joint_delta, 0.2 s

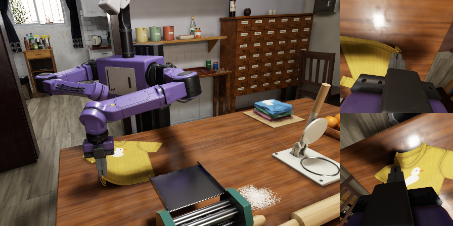R joints 88 10 87 108 51 108 19, 347 63 63, 2 -2 -100, -71 71 -3, 4. L joints 98 52 75 92 -57 -95 113, 549 266 62, 2 -2 -100, 70 -71 3, 4. Torso joints 642. Base. Camera 1010 845 531, -79 -50 -35, -52 85 -5

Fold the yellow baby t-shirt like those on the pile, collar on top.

R562482531500529556488499 L546528519533534453526499 B500500500
